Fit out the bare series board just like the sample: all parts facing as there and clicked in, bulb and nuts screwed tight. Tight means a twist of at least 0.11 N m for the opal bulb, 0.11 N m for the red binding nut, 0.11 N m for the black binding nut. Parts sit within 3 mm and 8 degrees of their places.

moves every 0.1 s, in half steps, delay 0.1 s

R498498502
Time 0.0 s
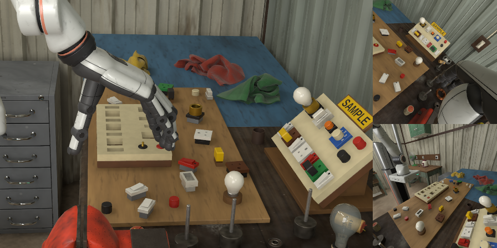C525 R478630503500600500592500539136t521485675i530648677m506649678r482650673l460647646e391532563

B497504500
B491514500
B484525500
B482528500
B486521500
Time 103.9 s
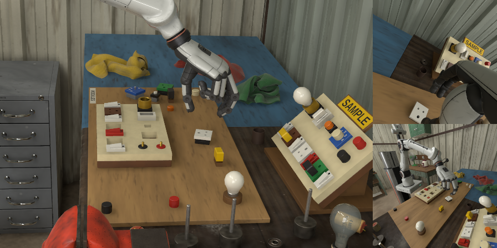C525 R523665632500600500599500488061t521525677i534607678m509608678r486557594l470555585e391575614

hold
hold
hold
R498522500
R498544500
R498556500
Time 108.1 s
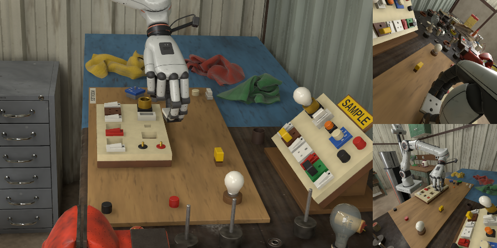C525 R499667631502600501521501402041t521536677i534597678m509598678r486561579l469560572e393577623

R432492492500582506500
R434496492500582506500
R434500492500582506500
R434504492500582506500
R432506492500582504500
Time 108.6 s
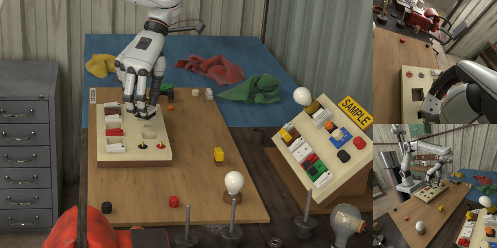C525 R482665629502600500447501415041t521536677i534597678m509598678r485561579l469560572e398581624

R432510492500582504500
R432516492502582504500
R440522492502574504500
R454522492502562504500
R470516496502542502500
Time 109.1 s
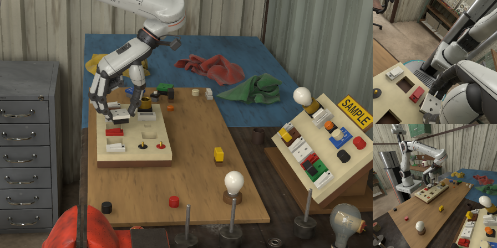C525 R465670627501600499404501472041t521536677i534597678m509598678r485561579l469560572e398579619

R486506498502518502500
hold
hold
hold
hold
R498502500
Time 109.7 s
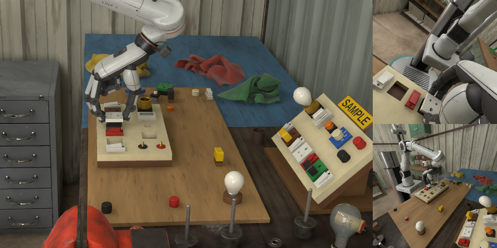C525 R463671627500600500401500485041t521536677i534597678m509598678r485561579l469560572e398579616

R498506500500502502500
R498506500
R498506500
R498508500
R498510498
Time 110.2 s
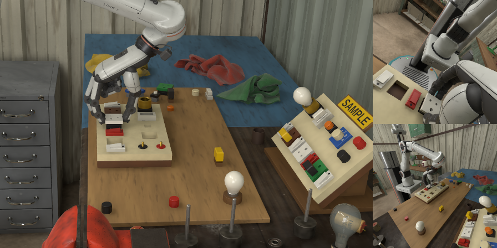C525 R463673627499600500401499486041t521536677i534597678m509598678r485561579l469560572e399579617

R498510498
R498510500
hold
hold
R498498500
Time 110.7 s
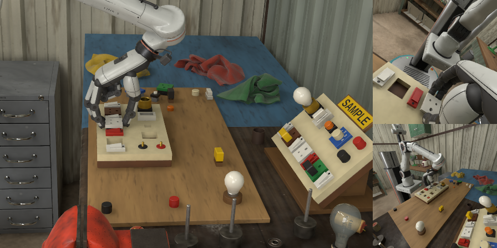C525 R463676627499600500401499486041t522536677i534597678m509598677r485561579l469560572e399580617

hold
Rt501514497i499493499m499493498
Rt500505499i500498499m500498499
Rt500499500i500501500m500501500
Rt500499500i500501500m500501500
Rt500498500i500502500m500502500
Rt500498500i500502500m500502500
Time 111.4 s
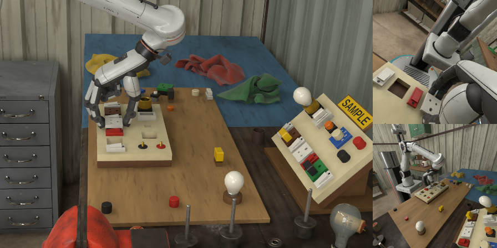C525 R463675627499600500401499486044t522534677i534599678m509599678r485561579l469560572e399580617

Rt500494500i500505500m500505500r500499502l500499502
Rt500493500i500507500m500506500
Rm500505500r500497508l500498505
Rr500498505l502497508
Rt499499500r501496506l501499505
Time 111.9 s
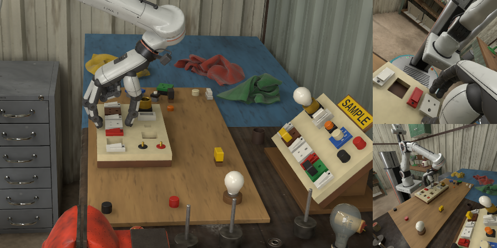C525 R463675627499600500401499486058t522527677i534607678m509606678r486559583l468558575e399580617

Rr501497505l500501504
Rl500500502
Rr500500503l500500502
Rr499502503l501498503
Rr499501502l501499502
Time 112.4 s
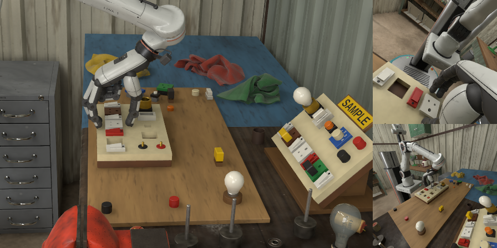C525 R463675627499600500401499486060t521526677i534607678m509607678r487555591l469557582e399580617

Rr500501502
R498492498
R498484500
R498480500500500498500
R498482500
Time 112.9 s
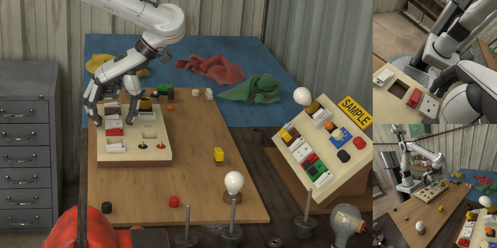C525 R463674627499600500401499486060t521526677i534607678m509607678r486557594l470556584e399580617

hold
R498496500
hold
hold
R498500498t500503500i500497500m500498500
R498502498t500509500i500492500m500492500
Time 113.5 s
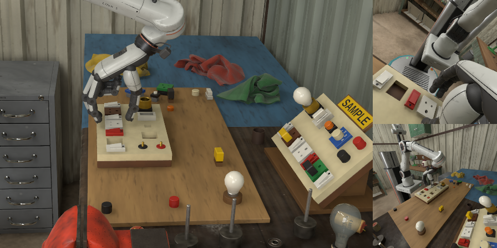C525 R463672627500600500401500486060t521526677i534607678m509607678r486557594l470556584e398579616

R498502498t500512500i500488500m500488500
R498504500t500512500i500488500m500488500
R498506500t500511500i500488500m500488500
R498506500t500510500i500488500m500489500
R498506500t500505500i500495500m500495500
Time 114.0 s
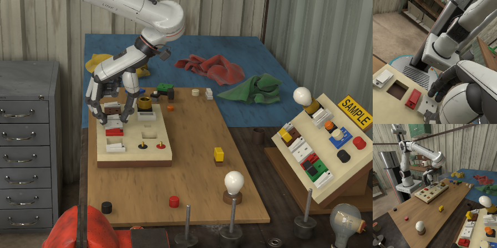C525 R462673627500600500401500486029t521541677i534592678m509591678r486557594l470556584e398579617

R500508498t500504500i499500500m500496500
R500510498t500504498i499496498m500499499r500500499
R500512498t501511497i499492498m500496499r500501496l500500497
R500512498500500498500t502517494i498489497m500493497r500500496l501500496
Rt502519494i498488497m499493498r500500496l501501496
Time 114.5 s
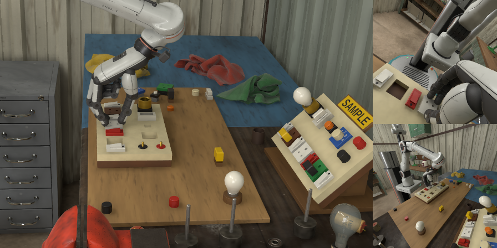C525 R462674627500600500401500486021t521544677i534588678m509585677r486557592l470556583e398579617

Rr500500496l501501496
Rr500500496
R500508500502496498500t502518495i498489497l500500498
R502492504502488498500t501509497i499496498m501507501r499500500l501500500
R504472512502474498500t500493499i500509499m501520503r499500503l501498503
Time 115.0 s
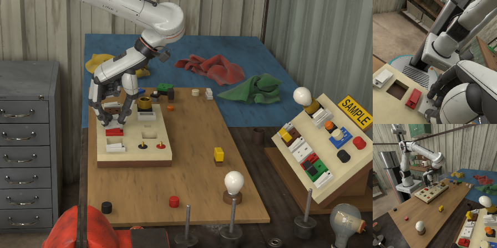C525 R462674627500600499401499487017t521545676i534588679m508578675r487557586l470557578e399579617

R508460530502448498500t499481500i500513499m501524503l500499506
R516462546500426498500t499476502i500518501m500520502r500500503
R518474558498416500500r500500503l500500503
R518480560498414500500i500505500r500500503l501500502
R518484562500414498500r500500503
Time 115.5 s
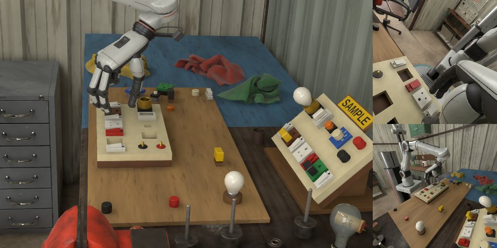C525 R465667636500600500421500439058t521527676i533606678m509606678r486557591l470556583e395579624

R520486562500418498500
R520488562500418498500
R520490564500416498500
R518490564500416498500
R516490564502416498500
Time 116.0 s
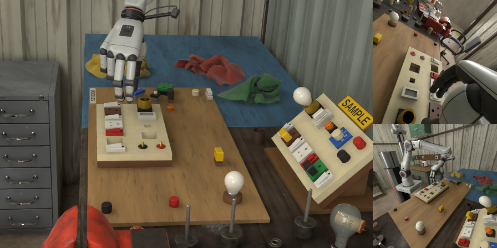C525 R471664654499600500488500401061t521525677i534607678m509607678r486557593l470556585e387577631

R516488560502416498500
R516490560502416498500
R518492560504416498500
R520494558504416498500
R522494560504416496500
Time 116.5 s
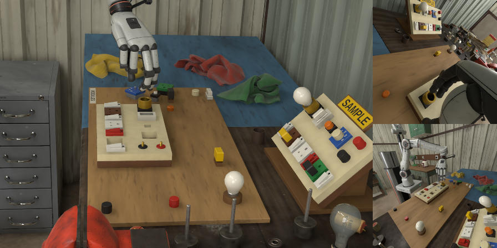C525 R476662671498600499563500422061t521525677i534607678m509607678r486557593l470556585e377572628

R520496560504418496500
R520496562504416498500
R520496560504418498500
R518498556506424498500
R516498550506430498500
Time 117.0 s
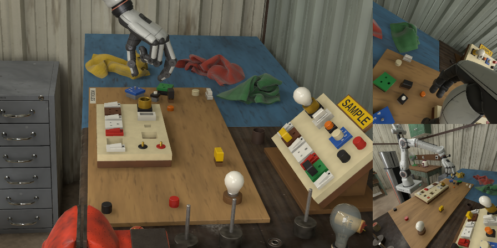C525 R482662688498600497600501491061t521525677i534607678m509607678r486557593l470556585e373570624

R516496544506438498500
R516496540506444498500
R514498536506450498500
R514498532506452500500
R512498532504454500500
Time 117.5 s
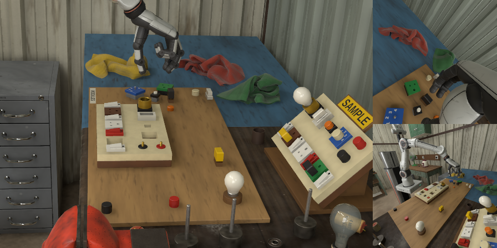C525 R486662700500600498588501547061t521525677i534607678m509607678r486557593l470556585e378571624

R512500534504452500500
R512502536504450500500
R514504538504446502500
R514504542504442502500
R514506544504442502500
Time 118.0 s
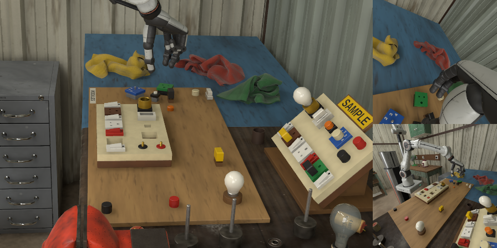C525 R490663711500600498556502583061t521525677i534607678m509607678r486557593l470556585e389577629

R512508538504448502500
R510510528504460502500
R506504514504476502500
hold
hold
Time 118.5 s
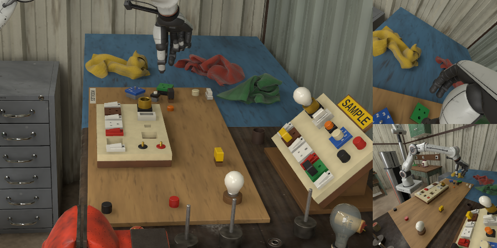C525 R493665720500600498517501599061t521525677i534607678m509607678r486557593l470556585e403588636

R498498498
R500502498
R502518496500502500500
R502538494500504500500
R502552494502504500500
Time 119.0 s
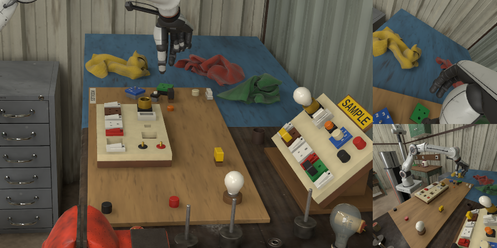C525 R493667720500600499517501598061t521525677i534607678m509607678r486557593l470556585e403588636

R502552494502504500500
R502546494
R500536496
R498528498
R498522498500500498500
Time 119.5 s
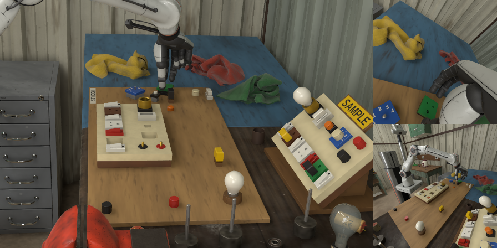C525 R494680719499600500520500598061t521525677i534607678m509607678r486557593l470556585e405589636

R498514498
hold
hold
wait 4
R500498496
hold
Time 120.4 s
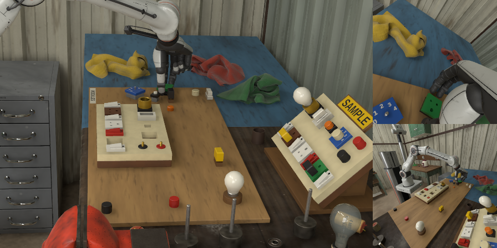C525 R494684719500600500520500598061t521525677i534607678m509607678r486557593l470556585e405590637

hold
hold
Rt500506500i500495500m500495500
R500496498
Ri500495500m500495500
Rt500504500i500495500m500495500
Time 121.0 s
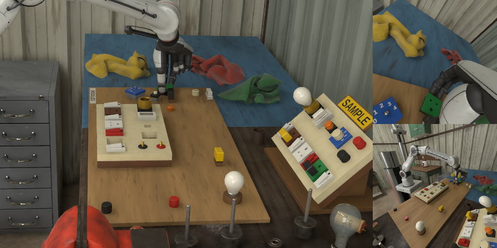C525 R494683719500600500520500598051t521530677i534603678m509602678r486557593l470556585e405590636

Rt500504500i500495500m500495500
Rt500504500i500495500m500495500
Rt500499500i500495500m500494500
Rt501505499i500498499m500497499l500500499
Rt501514497i499496498m500496497r500501497l500500497
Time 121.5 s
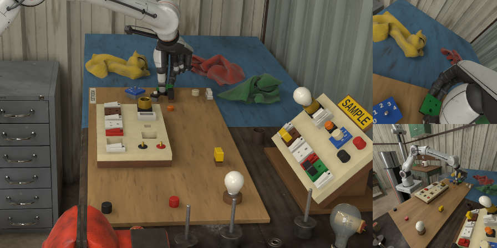C525 R494683719500600500520500598043t521531677i534596678m509596679r486557593l470556585e406590637

Rt502522495i499494498m500494497r500500496l501500496
Rt501519496i499492499r500500496l501501496
Ri499491498m500491497r500500496l501501496
Ri499490498r500500496l501501497
Rr500501496l500501497
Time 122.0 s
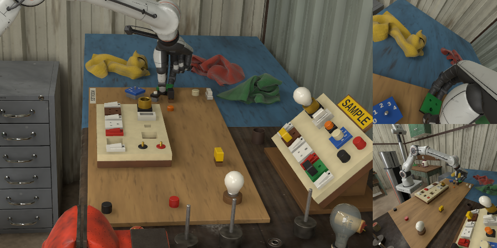C525 R494683719500600500520500598041t521535676i534597678m509597678r486557588l470557579e406590637

Ri499491498r500501496l500501497
hold
R500496498r499501496l500501497
R500490498
R500480498
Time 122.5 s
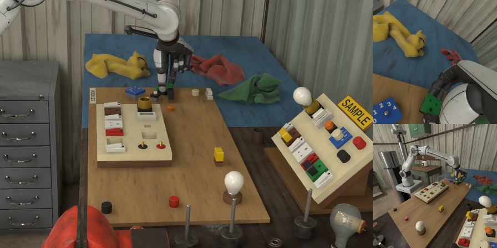C525 R494683719500600500520500598041t521535676i534597678m509597677r486558582l469558574e406590637

R498464498r500502498l500501499
R498450492500512500500
R496442478500534500500
R490446464500550500500r499502499
R486456452500558500500
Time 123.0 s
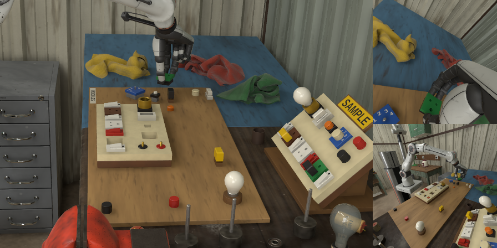C525 R494672716500600500536500593041t521535676i534597678m509597677r486560580l469560573e401585634

R486470448500558500500
R486478448498556498500
R484482452498552498500
R484484454498550500500
R486486450496550500500
